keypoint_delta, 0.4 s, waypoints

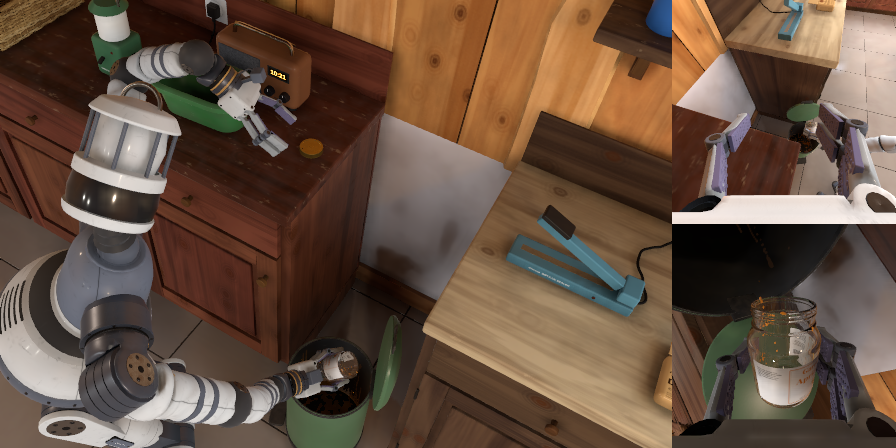R 106 1540 795, 75 41 52, -30 -48 82, 70. L -53 915 1011, 75 64 -18, -23 0 -97, 84. Camera 1989, 5 77 64, 100 -6 0

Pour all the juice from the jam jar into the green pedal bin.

R501492499465523533532476472 L500500500
